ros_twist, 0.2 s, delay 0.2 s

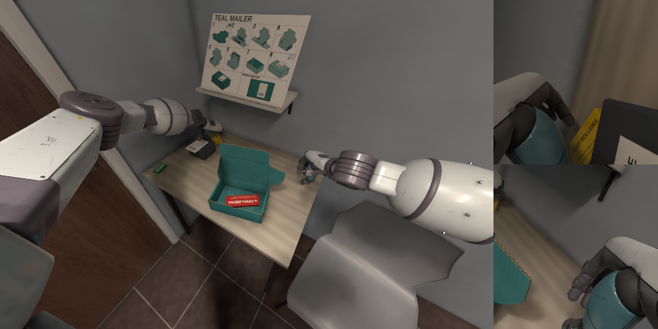R 691 -55 940, 14 18 -97, 96 23 18, 26, tips 21 35 153, 30 81 155, 6 81 154. L 997 497 827, 40 37 -84, -70 72 -1, 51, tips 22 -9 153, 21 -107 155, 9 -55 93. Base. Head 18 44. Camera 204 25 1426, 69 22 -69, 30 -95 0

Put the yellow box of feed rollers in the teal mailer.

right_twist: {linear: {x: 0.000, y: 0.000, z: 0.000}, angular: {x: 0.00, y: 0.00, z: 0.00}}
right_gripper: {position: 0.025}
right_thumb: {thumb_x: 0.000, thumb_y: 0.000, thumb_z: 0.000}
right_index: {index_x: 0.000, index_y: 0.000, index_z: 0.000}
right_middle: {middle_x: 0.000, middle_y: 0.000, middle_z: 0.000}
left_twist: {linear: {x: 0.000, y: -0.001, z: -0.025}, angular: {x: 0.00, y: 0.00, z: 0.00}}
left_gripper: {position: 0.051}
left_thumb: {thumb_x: 0.000, thumb_y: 0.000, thumb_z: 0.000}
left_index: {index_x: 0.000, index_y: 0.000, index_z: 0.000}
left_middle: {middle_x: 0.000, middle_y: 0.000, middle_z: 0.000}
cmd_vel: {linear: {x: 0.000, y: 0.000}, angular: {z: 0.00}}
head: {pan: 0.00, tilt: 0.00}
